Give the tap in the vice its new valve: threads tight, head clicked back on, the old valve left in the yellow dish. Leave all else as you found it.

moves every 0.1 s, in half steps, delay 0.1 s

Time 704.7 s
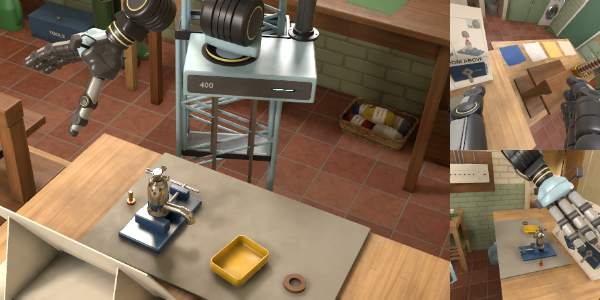C539 R419712556429568482447465578152t500408676i530590678m500590678r470590678e507594651

hold
Ri500503499r500503499
Ri500513494r500513494
Ri500520490r500520490
Ri500528482r500528482
Ri500522485r500522485
Ri500515489r500515489
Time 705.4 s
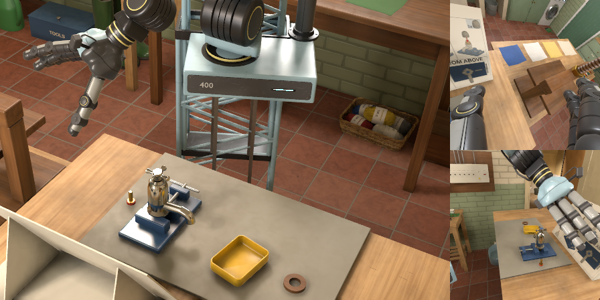C539 R419712556429568482447465578152t500408676i530609669m500590678r470609669e507594651

Ri500507494r500507494
hold
hold
R503500499498498499500t500504500m500497500
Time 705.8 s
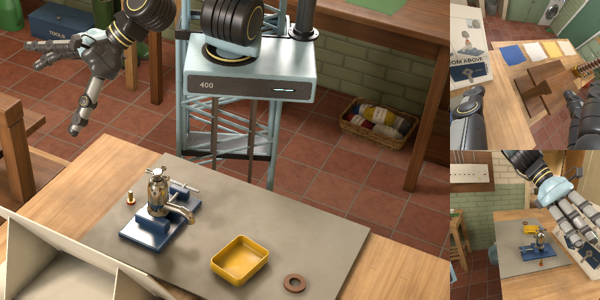C539 R419712556429568482447465578152t500407676i530622659m500590678r470622659e507594651

R507502494497494501500t500507500m500493500
R512502492495490502500t500510500m500490500
R517504488492486503500t500511500m500490500
R521504488489484504500t500510499m500490499
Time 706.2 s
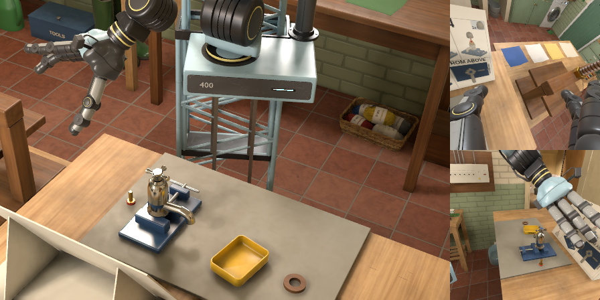C539 R421713555429567478445466576146t500414676i530621660m500583679r470621660e507594652

R524504487488482503500t500508499m500490499
R524504487488480501500t500506499m500489499
R523504488491478500500t500506500m500489500
R523504488493478501500t500507500m500489500
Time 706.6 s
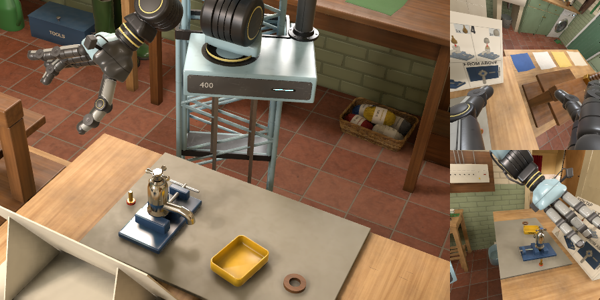C539 R425713552431564465436471571122t500425676i530621660m500570678r470621660e509594656

R524502487492480499500t500508500m500489500
R525504489492480499500t500508500m500489500
R523504488494480499500t500509500m500489500
R525504489495478498500t500509500m500488500
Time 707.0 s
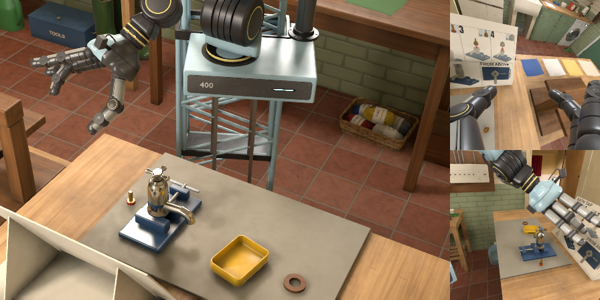C539 R430714549437562452427474563101t500432676i530621660m500557678r470621660e511593659

R524502487495478498500t500509500m500488500
R525502489495480496500t500509500m500488500
R524504491497480497500t500509500m500488500
R525504489497480497500t500509500m500489500
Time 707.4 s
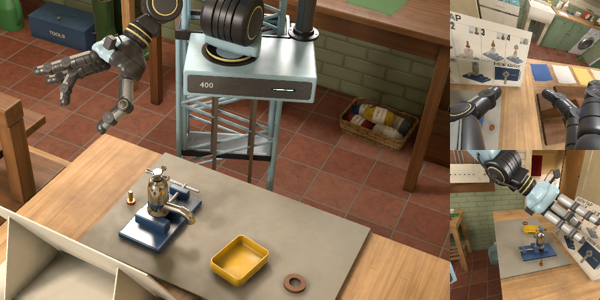C539 R435715547446561442418477553078t500442676i530621660m500543678r470621660e511593661

R522504490499480497500t500509500m500495500
R522502490500480496500t500510500m500496500
R522502490500482496500t500512500
R521502492500482496500t500512500
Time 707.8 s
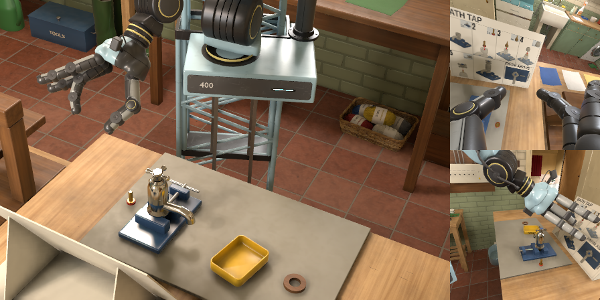C539 R440716545456562435411479541059t500452676i530621660m500534678r470621660e511593663

R521502492502484496500t500508500m500500501
R519502491502484496500t500506499i500503498m500489498r500503498
R519500491502486496500t500501500i500504496m500499500r500504496
R519502493503486497500t500504500
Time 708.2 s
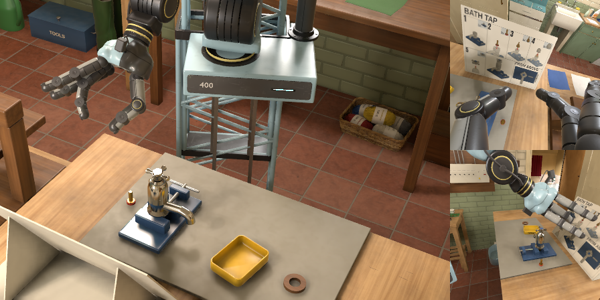C539 R444716543465563431407481531045t500462676i530621660m500531678r470621660e509593665

R515502496503488497500
R515500496503490497500i500501499r500501499
R513500495502490496500
R513502495503492497500e486502507
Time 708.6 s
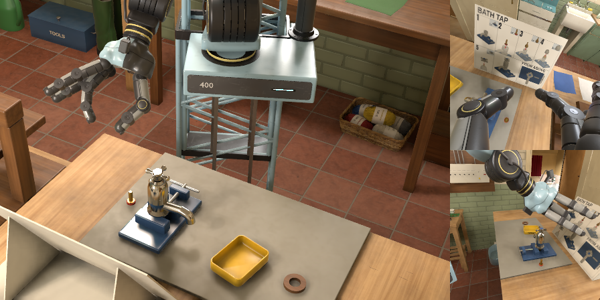C539 R448717542472565430404483522042t500466676i530625657m500531678r470625657e505594667

R512502497503492497500e486502507
R510502498503492497500
R510500498
R510500498503494499500
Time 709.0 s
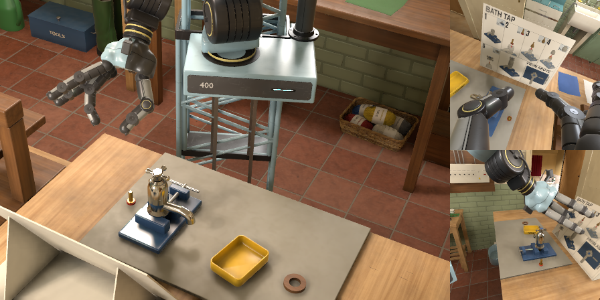C539 R450717541477567430403484517042t500466676i530625657m500531678r470625657e502594668

R511500496503492499500
R511500496503492497500
R508500497503494497500
R511502496503494497500
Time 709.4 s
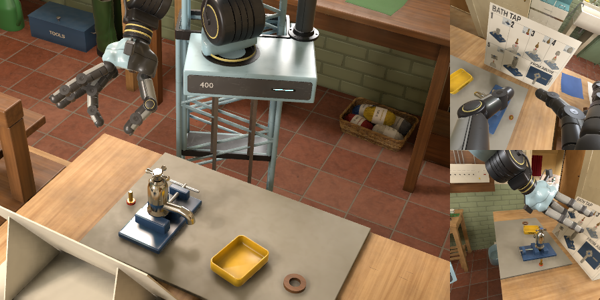C539 R452717540480568430402485512042t500466676i530625657m500531678r470625657e497595671

R512502497505494498500
R510502498504494500500
R508502497503494499500e447514520
R511504496503492497500e454512514
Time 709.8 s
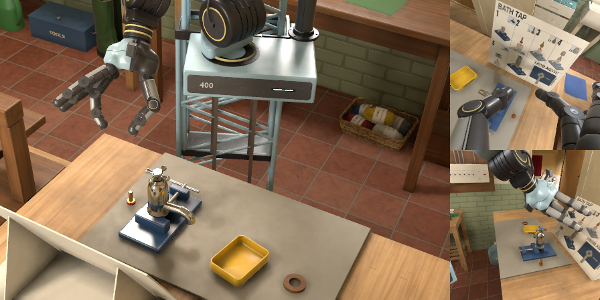C539 R454718540484571431401485508042t500466676i530625657m500531678r470625657e486597676

R511502496505492498500e466510507
R510502498507492499500e484504502
R515500496505492498500e490502498
R512502497505494498500e493502497
